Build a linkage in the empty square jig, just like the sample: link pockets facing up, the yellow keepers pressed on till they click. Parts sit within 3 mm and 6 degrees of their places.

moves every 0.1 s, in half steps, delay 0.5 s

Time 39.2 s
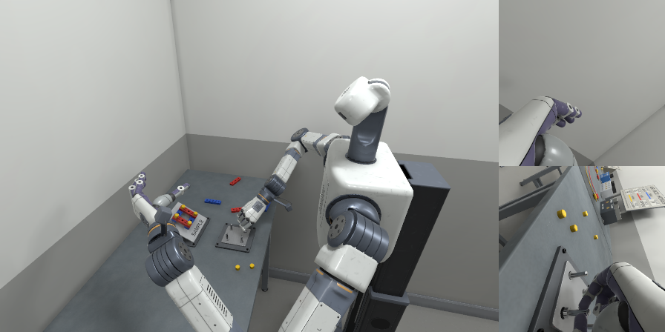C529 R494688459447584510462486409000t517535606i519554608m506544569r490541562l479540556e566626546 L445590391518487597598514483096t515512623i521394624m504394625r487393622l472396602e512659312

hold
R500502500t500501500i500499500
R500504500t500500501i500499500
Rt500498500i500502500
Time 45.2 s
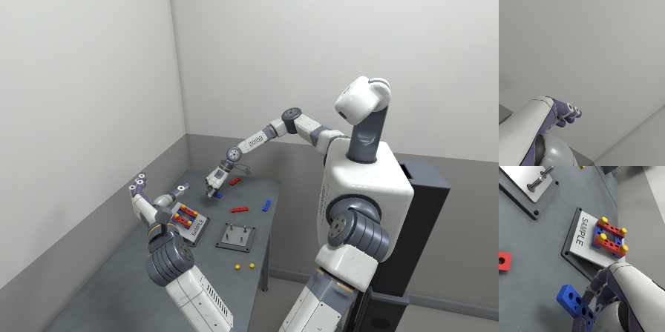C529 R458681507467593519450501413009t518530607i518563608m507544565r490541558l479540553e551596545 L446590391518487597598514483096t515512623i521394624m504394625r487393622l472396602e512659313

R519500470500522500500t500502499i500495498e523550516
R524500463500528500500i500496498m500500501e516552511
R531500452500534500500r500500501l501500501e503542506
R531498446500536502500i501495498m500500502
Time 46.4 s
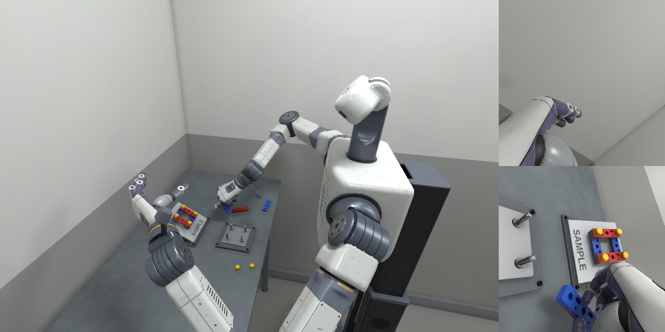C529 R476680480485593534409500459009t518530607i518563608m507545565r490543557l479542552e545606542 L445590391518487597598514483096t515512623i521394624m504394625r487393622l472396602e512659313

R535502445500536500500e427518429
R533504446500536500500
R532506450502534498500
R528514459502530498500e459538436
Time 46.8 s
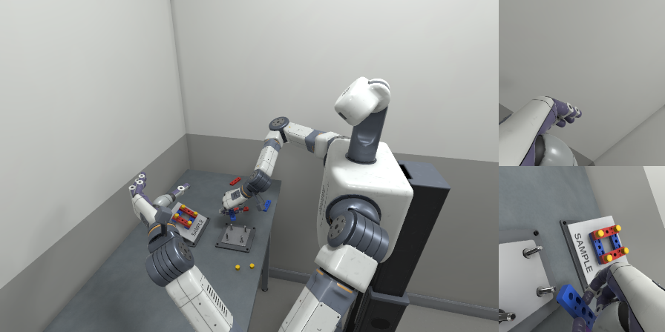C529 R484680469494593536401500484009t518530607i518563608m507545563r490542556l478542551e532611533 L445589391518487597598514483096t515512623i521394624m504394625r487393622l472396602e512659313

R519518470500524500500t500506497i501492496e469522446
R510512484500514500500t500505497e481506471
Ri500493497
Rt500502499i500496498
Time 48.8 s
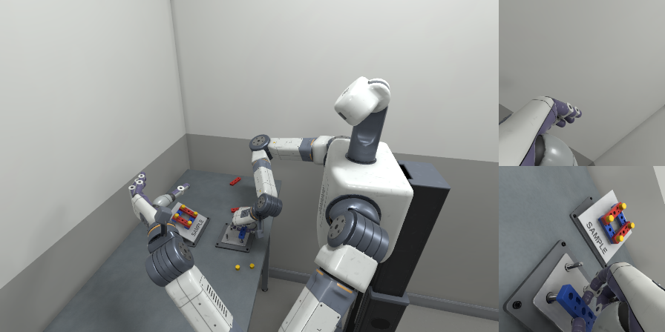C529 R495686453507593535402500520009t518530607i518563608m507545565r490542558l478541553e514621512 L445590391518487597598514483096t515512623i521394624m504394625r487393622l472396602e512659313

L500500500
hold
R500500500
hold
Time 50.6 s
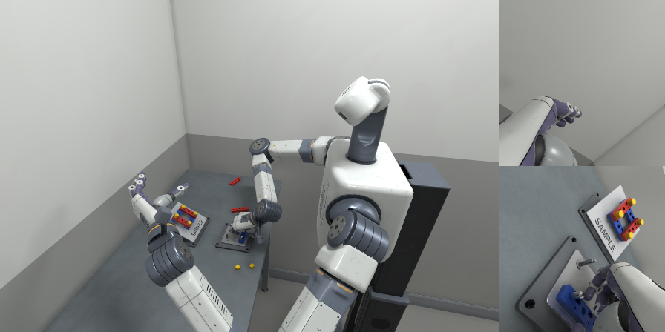C529 R495691454507593536402499520019t517523606i517570608m507544573r490542563l479540558e515624512 L445590391518487597598514483096t515512623i521394624m504394625r487393622l472396602e512659313

R510498525496462501500r500499501
R512500524496462499500
R512500524496462499500e557466551
R512500524498462498500e561468551
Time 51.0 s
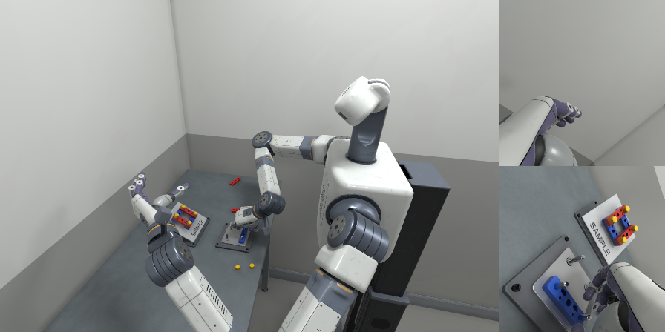C529 R497688458500594535400500500019t517523606i517570608m507543574r490541565l478539559e520617521 L445590391518487597598514483096t515512623i521394624m504394625r487393622l472396602e512659313

R510500523498462498500e576486554
R510500525496462499500e588494552
R512500524496464499500e589496548
R512500524498464498500e586496540
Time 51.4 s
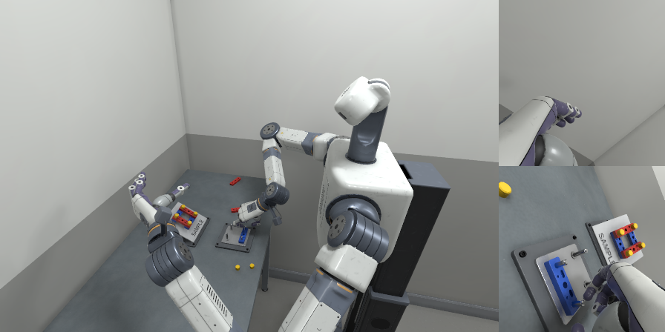C529 R499688463491595531404500472019t517523606i517570608m507543574r490540566l478539560e532611533 L445590391518487597598514483096t515512623i521394624m504394625r487393622l472396602e512659313

R510500523498462498500e578494529
R510502525498462498500e575494524
R512500524498462498500e568490519
R512500524497462496500e557488513
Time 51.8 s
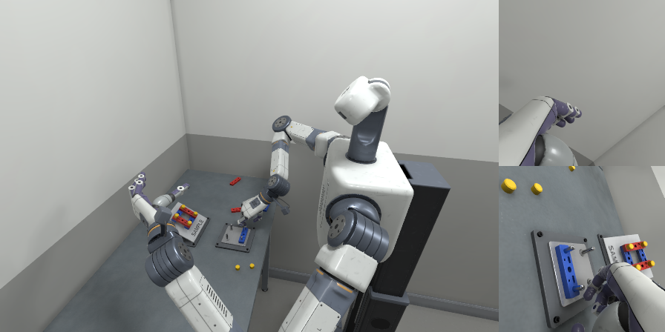C529 R501688468484595527414500449019t517523606i517570608m507543574r490540566l478539560e549608544 L445590391518487597598514484096t515512623i521394624m504394625r487393622l472396602e512659313

R510500525497462496500e544484509
R510500523498462498500e536486506
R510500523500462498500e529490505
R510500523499462496500e525492506
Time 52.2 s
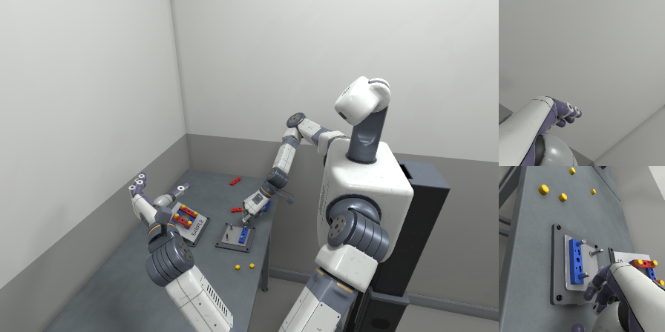C529 R504688473478596519434500425019t517523606i517570608m507543574r490540566l478539560e565607549 L445590391518487597598514483096t515512623i521394624m504394625r487393622l472396602e512659313

R512502522499462496500e521500503
R512500522500462498500e518506501
R512500522499462496500e514506502
R512500522499462496500e506504501
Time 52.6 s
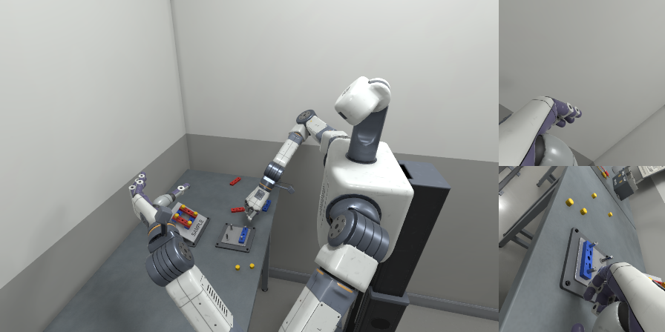C529 R506688477476596512455500411019t517523606i517570608m507543574r490540566l478539560e574604551 L445590391518487597598514483096t515512623i521394624m504394625r487393622l472396602e512659313

R512500522499462496500e498498500
R512500522499462496500e494500499
R510500523500460498500
R512502522502460498500
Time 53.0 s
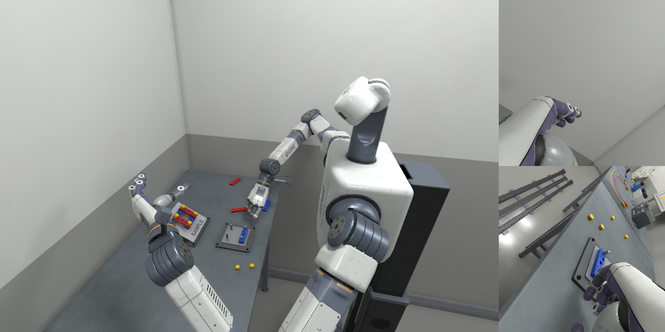C529 R508688482475597505481501402019t517523606i517570608m507543574r490540566l478539560e578605551 L445590391518487597598514483096t515512623i521394624m504394625r487393622l472396602e512659313

R512500522501462496500
R512500522501462496500
R512500522502462498500
R512500522502464498500
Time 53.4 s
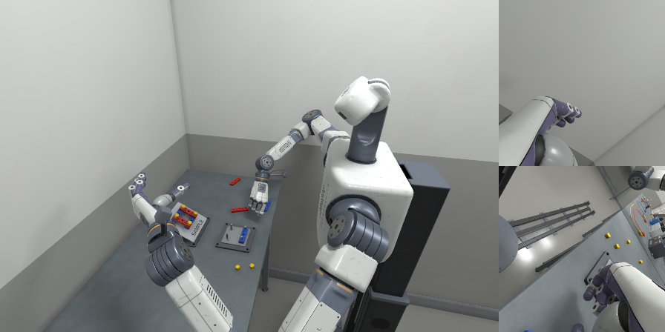C529 R511688487477597498509500400019t517523606i517570608m507543574r490540566l478539560e577605551 L445590391518487597598514484096t515512623i521394624m504394625r487393622l472396602e512659313

R512502522503464495500
R512502522503462495500e473496496
R510502525502462498500e473490496
R510502525502462498500e477494496
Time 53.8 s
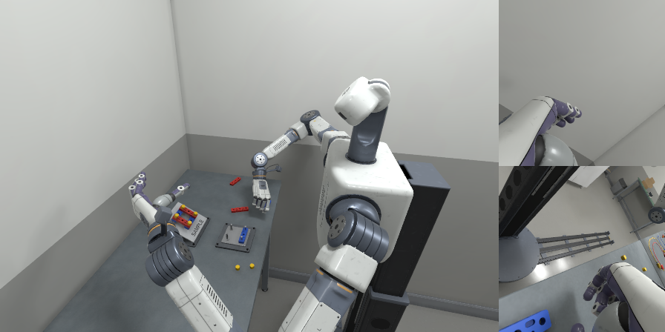C529 R513688491481598493537500407019t517523606i517570608m507543574r490540566l478539560e574605551 L445590391518487597598514483096t515512623i521394624m504394625r487393622l472396602e512659313

R512502522504464497500
R512504522504464497500
R512506522504462497500
R512508520504462497500
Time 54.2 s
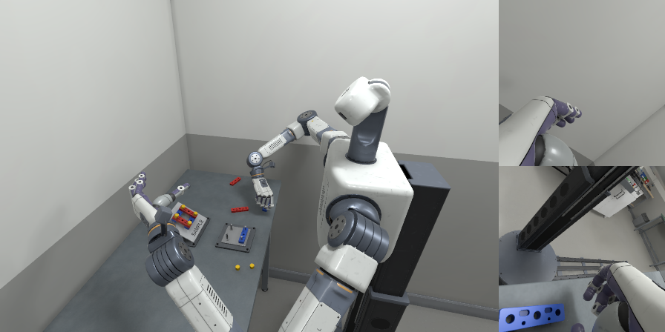C529 R517688497486598488564500424019t517523606i517570608m507543574r490540566l478539560e569604550 L445590391518487597598514484096t515512623i521394624m504394625r487393622l472396602e512659313

R509512519504462499500
R509516517504466499500
R506512509502478500500
hold
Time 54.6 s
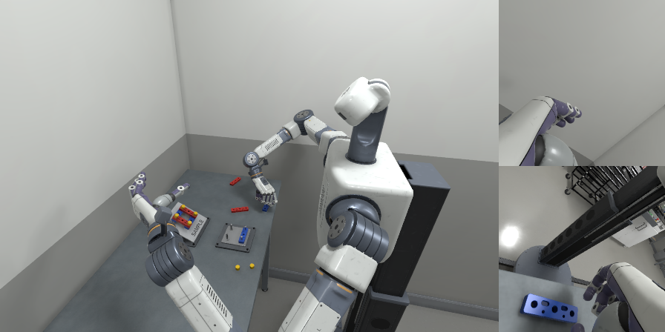C529 R519689502491599487583501444019t517523606i517570608m507543574r490540566l478539560e566604549 L445590391518487597598514483096t515512623i521394624m504394625r487393622l472396602e512659313

hold
hold
R500512500
R498526500
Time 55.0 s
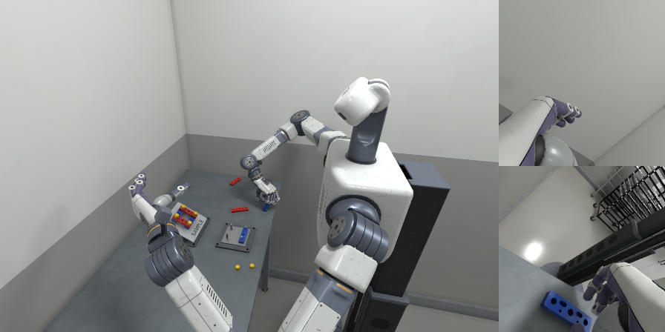C529 R521691505494599487594501465019t517523606i517570608m507543574r490540566l478539560e562605548 L445590391518487597598514483096t515512623i521394624m504394625r487393622l472396602e512659313

R498526500500500498500e483504495
R498518500
R500508498
hold
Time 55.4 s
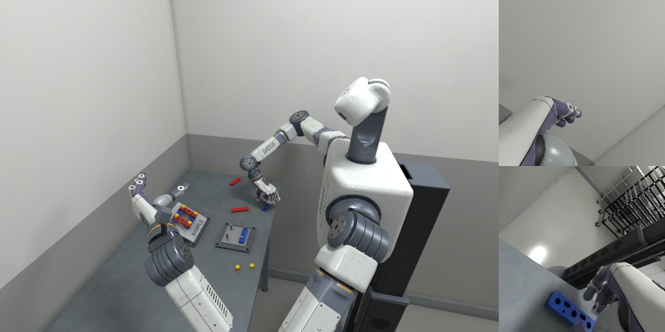C529 R521693505494599487594501466019t517523606i517570608m507543574r490540566l478539560e562605548 L445590391518487597598514483096t515512623i521394624m504394625r487393622l472396602e512659313

hold
hold
Rt501505500i501495500
hold
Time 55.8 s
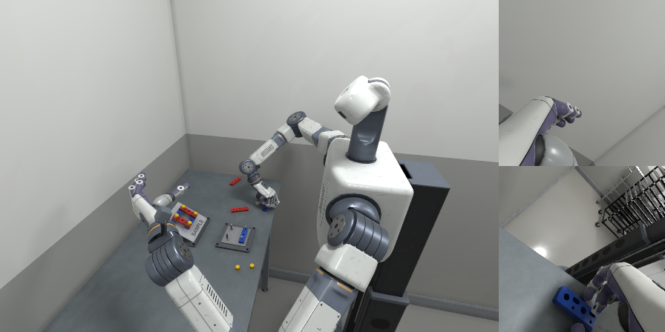C529 R521697505495599487594500466019t517523606i517570608m507543574r490540566l478539560e559606548 L445590391518487597598514484096t515512623i521394624m504394625r487393622l472396602e512659313

Rt500504500i500495500
Rt500502500i501495500
Ri501495500
Rt500502500i501495500
Rt500500499i500499499
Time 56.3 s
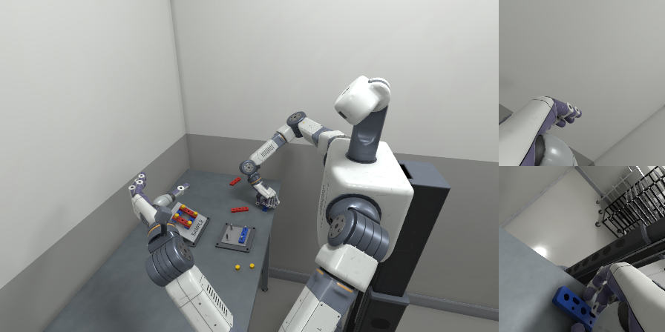C529 R521697505495599487594500466013t518527606i518567608m507543574r490540566l478539560e559606548 L445590391518487597598514483096t515512623i521394624m504394625r487393622l472396602e512659313

Rt500503498i500497498m500500498r500500498l501500498
Rt500506497i501494496m500500497r500500497
Rm500500497l501500497
R500496500t500507497i501491496m500500497r500500497
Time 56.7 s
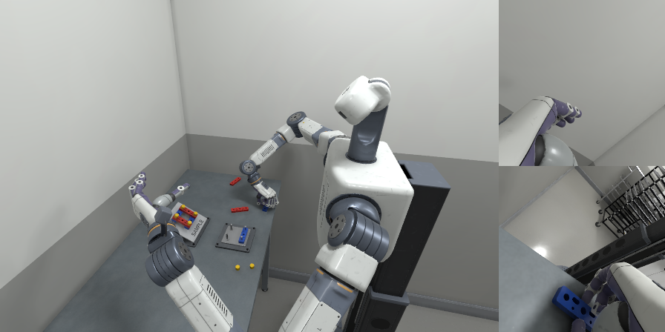C529 R521696505495599487594500466010t518528607i518563608m507543574r490540566l478539560e559606548 L445590391518487597598514483096t515512623i521394624m504394625r487393622l472396602e512659313

R500478500500502500500m500500497r500500497l501500497
R500460500500506500500m500500497
R500458500500520500500m500500497r500500497l500500498
R498464500500532500500m500500497l500500498
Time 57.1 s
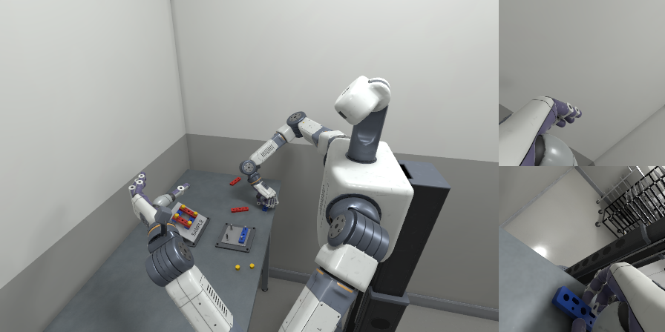C529 R521697505495599487594500466009t518530606i518563608m507544572r490540563l479539558e559606548 L445590391518487597598514483096t515512623i521394624m504394625r487393622l472396602e512659313

R495468497500538500500
R493470493500538500500m500500497r500501498l500501498
R490474488500538500500
R485478482500538500500
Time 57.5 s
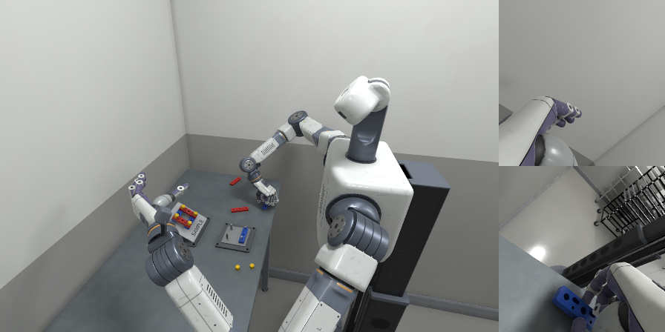C529 R521690505494599487591501459008t518530606i518563608m507544568r490540560l479539555e563604549 L445590391518487597598514483096t515512623i521394624m504394625r487393622l472396602e512659313

R482484479500538500500m500501498r500501499l500501499e511492502 Le498500500
R480490477500536500500
R480494477500538500500
R480496475500538500500t500506497r499501499l500501499
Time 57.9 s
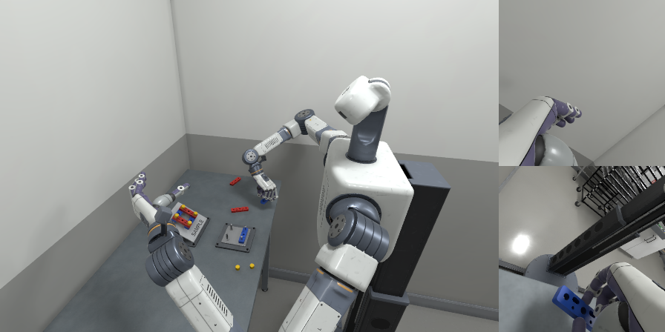C529 R519684503491599490576501435008t518530606i518563608m507544564r490541557l478540552e570603550 L445590391518487597598514483096t515512623i521394624m504394625r487393622l472396602e512659313

R480498475500538500500
R480500477498538502500
R480500477498536502500
R480500475500538500500
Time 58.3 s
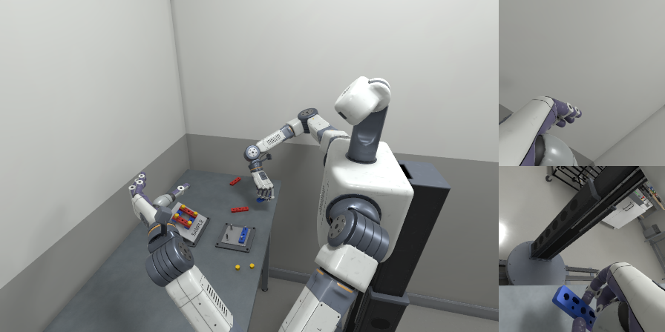C529 R515681499489599493555501416009t518530606i518563608m507545563r490541557l478541551e572603550 L445590391518487597598514483096t515512623i521394624m504394625r487393622l472396602e512659313

R480500475500538500500
R480500475500536502500e502494500 Le500502500
R482498475500536502500e500492500
R480498475498538500500
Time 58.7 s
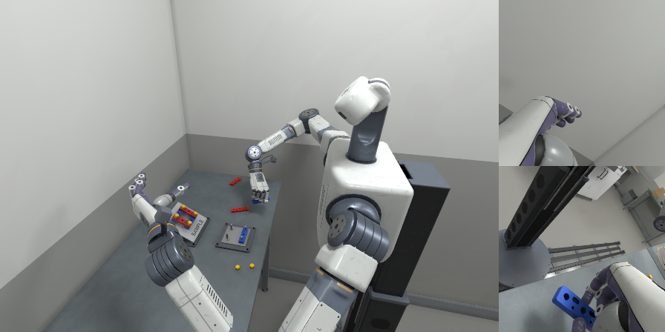C529 R510681494487599497530501404009t518530606i518563608m507545563r489542556l478542551e574603551 L445590391518487597598514483096t515512623i521394624m504394625r487393622l472396602e512659313

R480500477498538500500
R482500477500538500500
R480498475500538500500
R480498475500538502500
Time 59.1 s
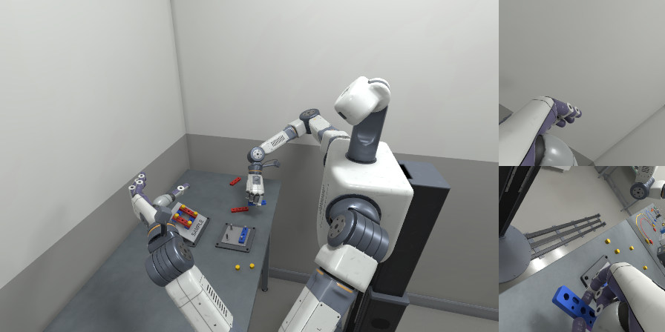C529 R506681488486599501502501400009t518530606i518563608m507545563r489542556l478542551e573602551 L445590391518487597598514483096t515512623i521394624m504394625r487393622l472396602e512659313

R480500475500538502500
R482500475500538500500
R482500475500538500500e477510498
R480500477500538500500e475514496
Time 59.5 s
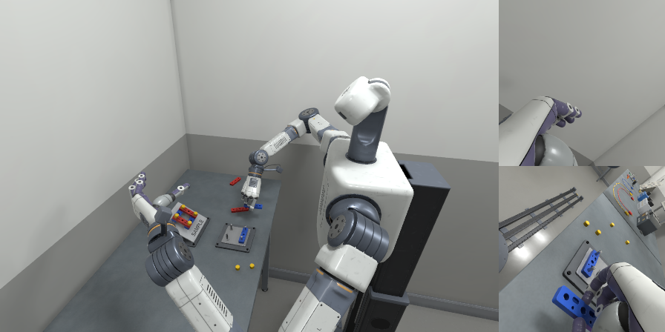C529 R502681483487599504473501404009t518530606i518563608m507545563r489542556l478542551e572602550 L445590391518487597598514483096t515512623i521394624m504394625r487393622l472396602e512659313

R480500477500538500500
R480500475500538500500
R480500475500540500500
R480498475498540502500
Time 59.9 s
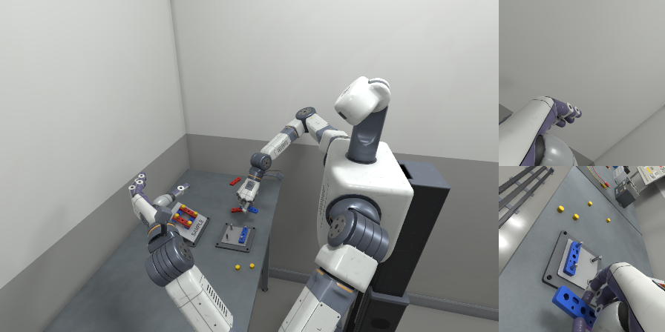C529 R497681478489599508448501415009t518530606i518563608m507545563r489542556l478542551e567602550 L445590391518487597598514483096t515512623i521394624m504394625r487393622l472396602e512659313

R480498475498538502500
R480500475500540500500
R480500475500538500500
R482500475500538500500
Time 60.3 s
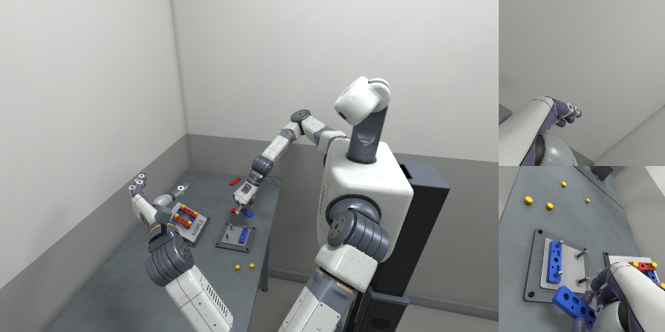C529 R494681474492599511428501430009t518530606i518563608m507545563r489542556l478542551e560606548 L445590391518487597598514483096t515512623i521394624m504394625r487393622l472396602e512659313

R482500475500538500500e440514468
R480500475502538500500
R480500475502538500500
R482502475500538500500
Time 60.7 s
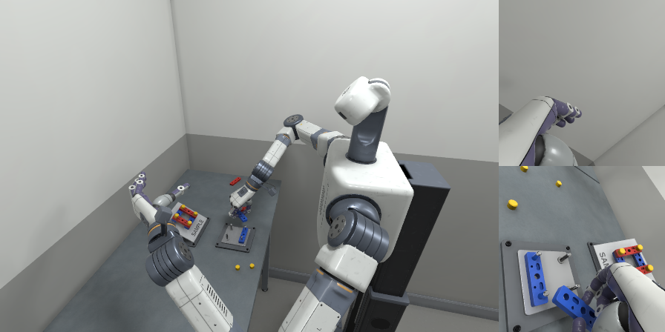C529 R489681468495599512410501457009t518530606i518563608m507545563r489542556l478542551e551611544 L445590391518487597598514483096t515512623i521394624m504394625r487393622l472396602e512659313

R482502475500538502500
R482506477500536500500
R482512479500536500500
R487516482502534500500
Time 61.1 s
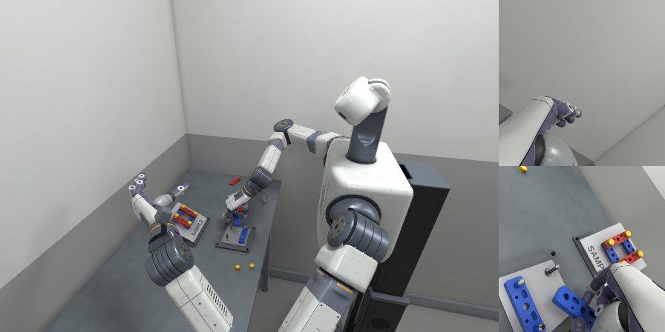C529 R485681462499599514401501484009t518530606i518563608m507545563r489542556l478542551e538615537 L445590391518487597598514483096t515512623i521394624m504394625r487393622l472396602e512659313

R492510487502522500500
hold
hold
R502500502
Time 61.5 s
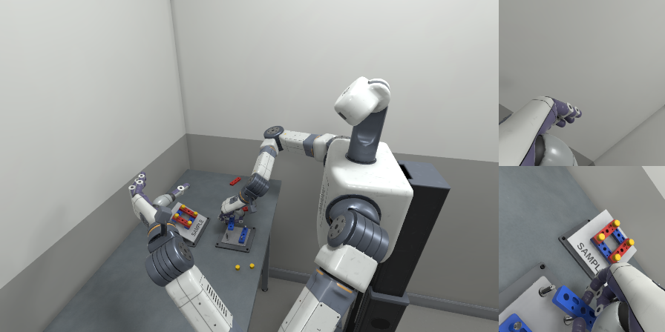C529 R481682458502599513401501512009t518530606i518563608m507545563r489542556l478542551e527620528 L445590391518487597598514483096t515512623i521394624m504394625r487393622l472396602e512659313

hold
hold
R500504500500498500500e500494502
R500510500
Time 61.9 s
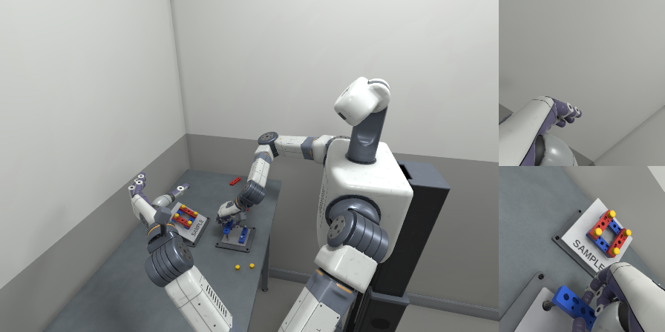C529 R480684456504599513402501522009t518530606i518563608m507545563r489542556l478542551e524622524 L445590391518487597598514483096t515512623i521394624m504394625r487393622l472396602e512659313

R500510500498498500500
R502508500
R500506502
R500506500
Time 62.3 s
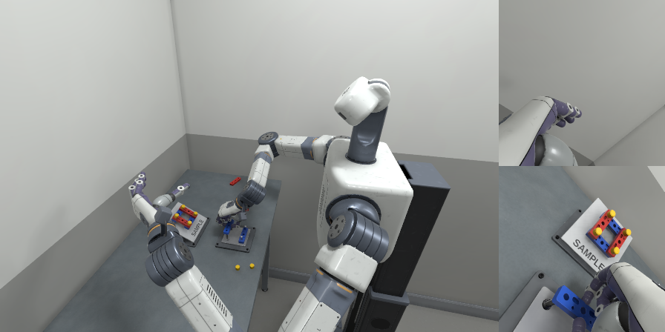C529 R480684456504599514402501521009t518530606i518563608m507545563r489542556l478542551e524622524 L445590391518487597598514483096t515512623i521394624m504394625r487393622l472396602e512659313

R500504500
hold
hold
R500512500
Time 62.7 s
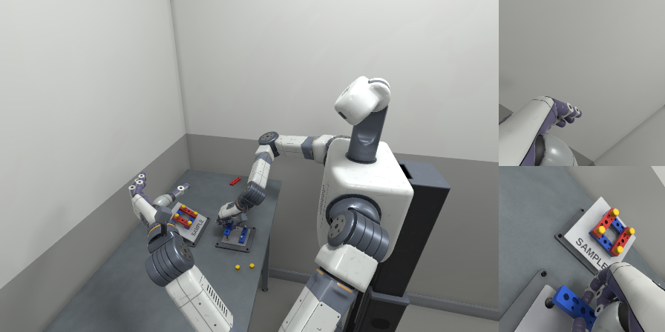C529 R480686456503599513402501520009t518530606i518563608m507545563r489542556l478542551e525623524 L445590391518487597598514483096t515512623i521394624m504394625r487393622l472396602e512659313

R500524500
R500530500
R500528500
R500516500
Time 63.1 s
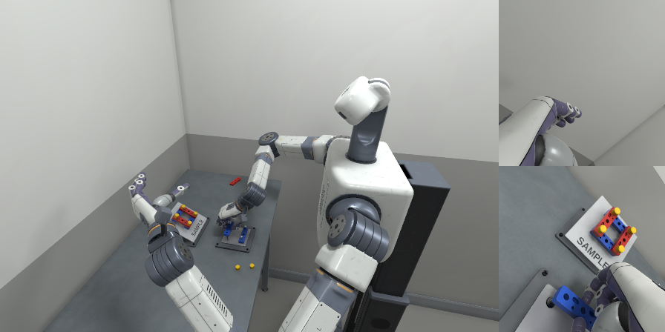C529 R480687456503599513402501520009t518530606i518563608m507545563r489542556l478542551e525623524 L445590391518487597598514483096t515512623i521394624m504394625r487393622l472396602e512659313

hold
hold
Rt500505498i502492496r500501500
Rt500502499i501497499
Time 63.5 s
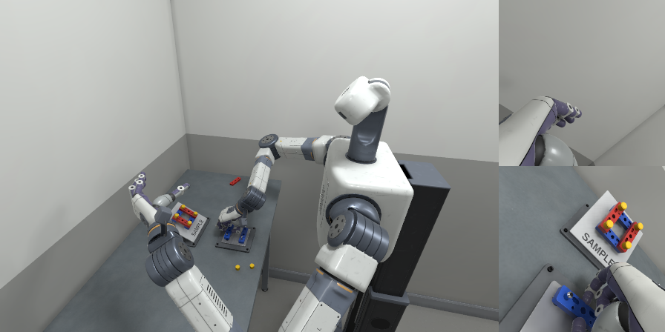C529 R480693456504599513402501520009t518530606i518563608m507545563r489542556l478542551e525626524 L445590391518487597598514483096t515512623i521394624m504394625r487393622l472396602e512659313

Rt500499500i500501500r500499500
Rt500496500i499503500r500499500
Rt500494500i499505500
Rt499493501i499507499m500499505r500499504l501498503
Rt499497500i499505499m500499506l500499503
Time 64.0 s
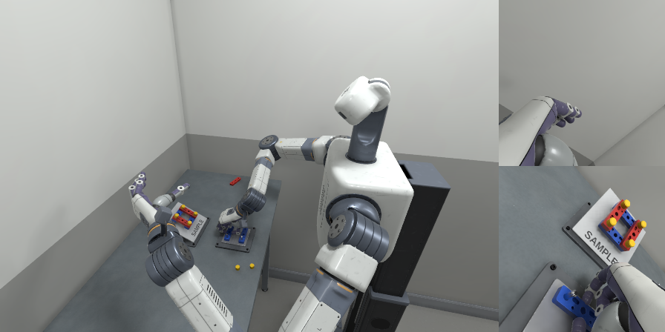C529 R480693456503599513402501520009t518530606i518563608m507545563r490543556l478542551e525626524 L445590391518487597598514483096t515512623i521394624m504394625r487393622l472396602e512659313

Rt499498500i500502500m500501507r500499507l501498506
R502498500m500500506l500499503
R502480500m500500505r500500502
R501460504502502500500r500500502l500500502e495476505
